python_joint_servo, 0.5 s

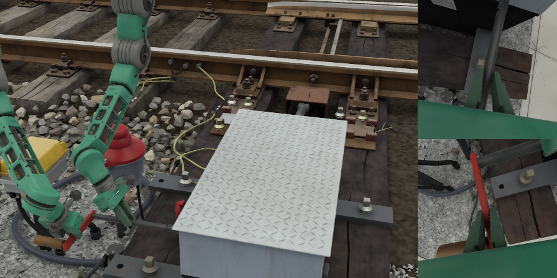R joints 5 -23 10 69 52 -87 -111, 166 -146 306, -21 46 -86, 88 48 3, 12. L joints -66 -4 3 58 -14 -76 133, 240 0 313, 46 24 -85, 47 -88 0, 17. Torso joints 96. Base. Camera 1357 -738 1305, -64 61 -47, 69 72 -1
right.servo_j([0.090, -0.409, 0.168, 1.198, 0.914, -1.516, -1.936])
right.gripper.move(0.012)
left.servo_j([-1.152, -0.068, 0.057, 1.011, -0.241, -1.328, 2.320])
left.gripper.move(0.017)
torso.move(0.096)
base.move(0.000, 0.000, 0.000)

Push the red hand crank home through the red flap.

right.servo_j([-0.014, -0.333, 0.175, 1.144, 0.917, -1.483, -1.842])
right.gripper.move(0.000)
left.servo_j([-1.026, -0.094, 0.063, 1.041, -0.288, -1.246, 2.169])
left.gripper.move(0.000)
